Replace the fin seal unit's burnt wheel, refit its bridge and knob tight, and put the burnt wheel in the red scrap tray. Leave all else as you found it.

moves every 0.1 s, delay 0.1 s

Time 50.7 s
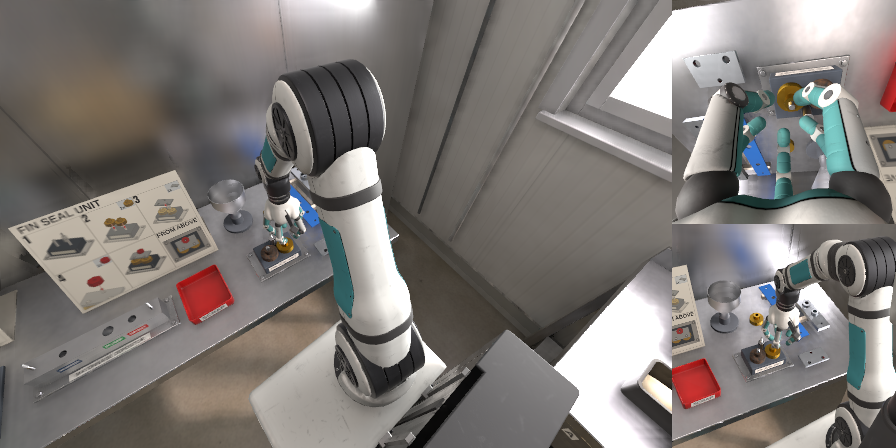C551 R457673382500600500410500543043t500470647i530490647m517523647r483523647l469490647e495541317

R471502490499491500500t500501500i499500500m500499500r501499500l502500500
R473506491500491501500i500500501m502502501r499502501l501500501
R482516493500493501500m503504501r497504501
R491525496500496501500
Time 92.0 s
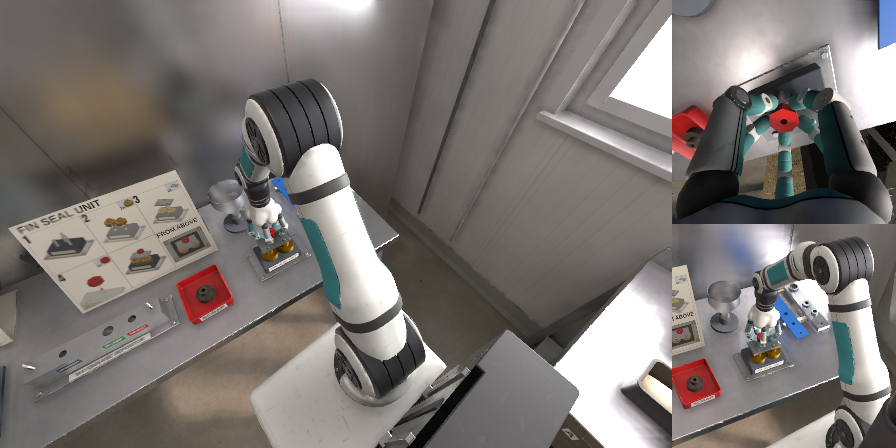C551 R442682388500600500573500432035t500474646i523491646m515520646r486522646l476493646e484550327

R501500499500458500500t500497500m502504500r497502500l496498500
R501499499500449500500t500499500i502500500m501502500r499501500l498499500
R501499499500447500500t500500501i501499501m501502501r499501501l498500501
R502499500500447500500t500499501i502499501r499501501l498500501
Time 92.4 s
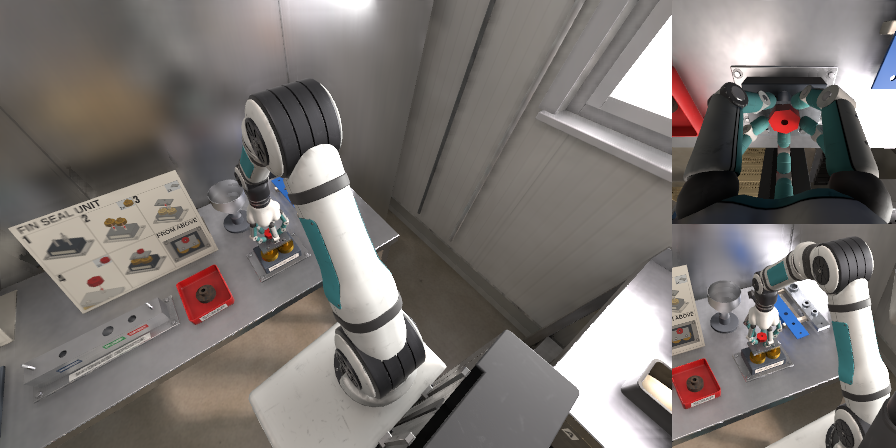C551 R442683388500600500597500477042t500471645i526491645m517523645r483523646l473491645e484550327

R502499500500447500500
R501499500500447500500i502500501m501501501r499501500
R501499500499447501500t500499500l499500500
R501499500499446500500r500501500
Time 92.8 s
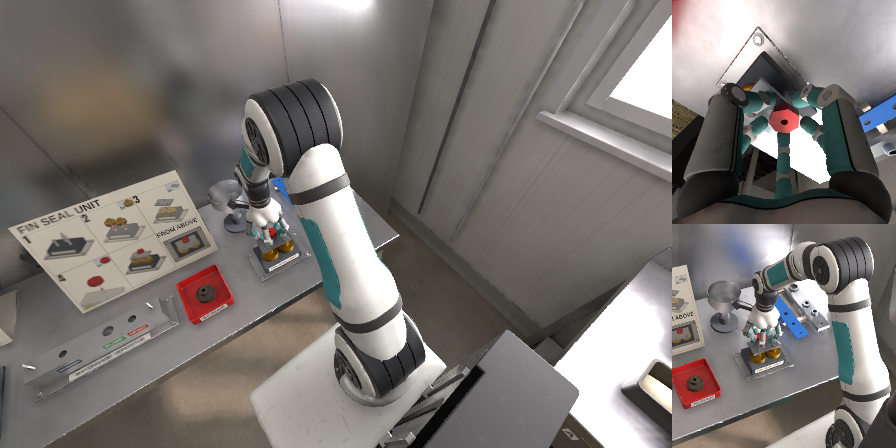C551 R442683388500600500585500553044t500470646i528490646m518524646r482524647l472491646e485550327

R502499500500447500500
R501499499500447501500
R501499499500447501500
R501499500500447500500
